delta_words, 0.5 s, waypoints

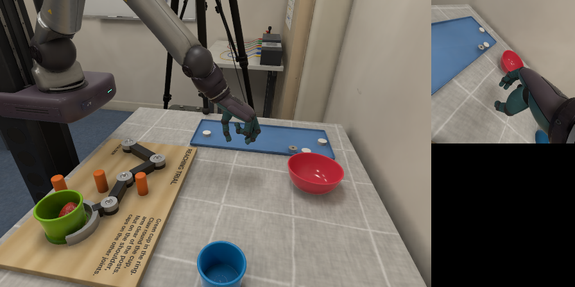R 69 368 638, -2 100 -2, 100 2 -5, 37, tips 15 21 124, 23 73 126, 6 73 125, -10 40 66, -22 39 59. Base. Camera 498, 1 52 85, 100 -1 0

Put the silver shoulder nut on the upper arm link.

R right 188 down 5 away 102 tipaway 1 ccw 12 open 1t500500500i500500500m500500500r500500500l501500499
